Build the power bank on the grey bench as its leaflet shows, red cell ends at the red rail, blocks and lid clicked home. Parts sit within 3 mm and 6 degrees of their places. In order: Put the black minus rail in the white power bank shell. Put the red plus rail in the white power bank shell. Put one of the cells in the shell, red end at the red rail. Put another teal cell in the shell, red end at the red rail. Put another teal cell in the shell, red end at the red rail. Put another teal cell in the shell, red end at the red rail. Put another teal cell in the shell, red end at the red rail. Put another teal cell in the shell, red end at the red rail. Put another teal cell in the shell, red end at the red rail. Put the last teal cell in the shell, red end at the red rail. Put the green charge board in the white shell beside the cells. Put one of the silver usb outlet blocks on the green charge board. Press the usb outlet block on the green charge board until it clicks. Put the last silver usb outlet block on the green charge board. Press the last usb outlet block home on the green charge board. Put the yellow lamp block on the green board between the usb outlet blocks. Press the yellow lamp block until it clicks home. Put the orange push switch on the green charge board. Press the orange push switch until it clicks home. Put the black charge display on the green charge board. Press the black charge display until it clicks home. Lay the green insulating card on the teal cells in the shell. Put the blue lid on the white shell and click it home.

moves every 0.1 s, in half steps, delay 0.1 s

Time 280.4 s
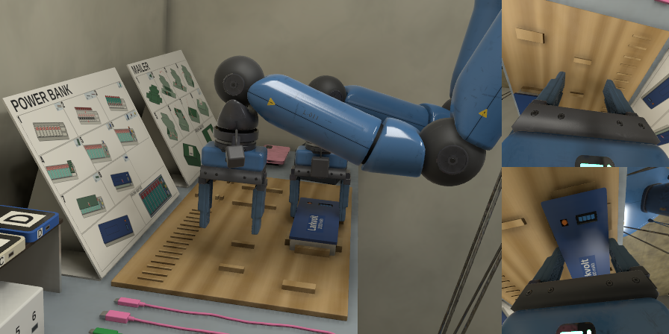C516 R540602525503600496598496483082e613555554 L499591476500600500401500517072e575550459

R500522500
R500526500
R499528502
hold
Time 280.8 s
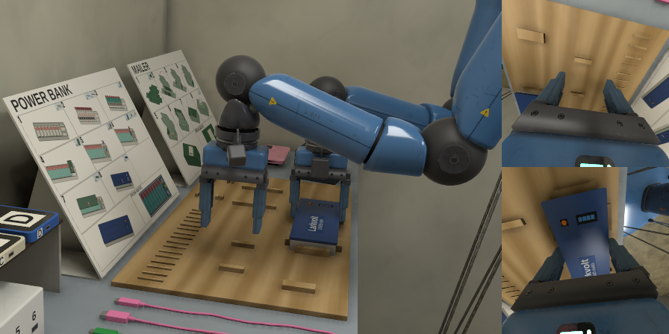C516 R540602525503600496598496483082e612554554 L499591476500600500401500517072e575549459

hold
R499524502
R499520502
R499510502
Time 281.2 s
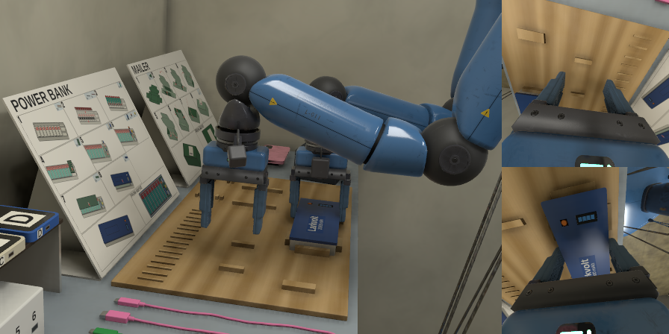C516 R540602525503600496598496483082e612555554 L499591476500600500401500517072e575550459

R499502502
R499496502
R499492502
hold
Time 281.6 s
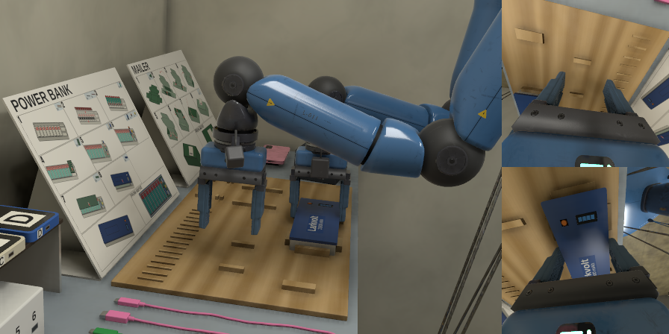C516 R540602525504600496598496483082e613555554 L498591475500600500401500517072e575550459

hold
R498494499
hold
hold
